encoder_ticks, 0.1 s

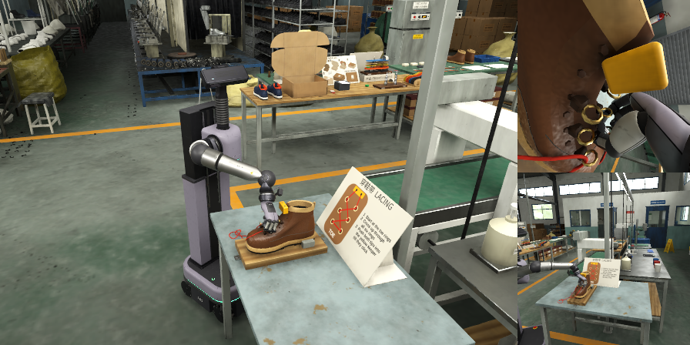R joints 119 40 49 73 -98 -67 47, 616 -307 115, -19 -25 -95, 93 -35 -9, 0, tips 14 32 90, 16 44 91, 6 36 58, -8 35 51. Torso joints 677. Base. Camera 1423 -1220 968, -61 66 -44, 74 68 -1
3403,2508,2611,2881,930,1283,2584,0,14,32,90,16,44,91,6,36,58,-8,35,51,677,0,0,2048

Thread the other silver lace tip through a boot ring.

3394,2507,2623,2871,924,1265,2644,0,15,34,90,17,42,90,6,36,59,-8,35,51,676,0,0,2048
